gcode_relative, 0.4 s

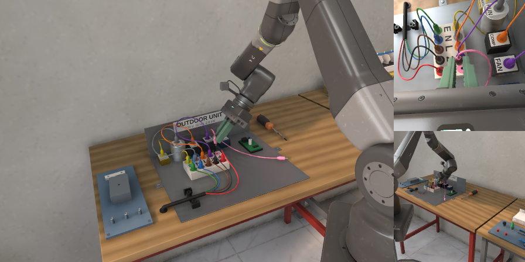R 519 -269 869, 47 52 -72, 70 -71 -6, 11. Base. Camera 168 496 1333, 43 -78 -46, -89 -44 -10

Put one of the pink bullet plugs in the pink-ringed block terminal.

G91 G1 X-0.4 Y-0.5 Z-20.7 A-0.8 B-1.5 C2.6 S0.0
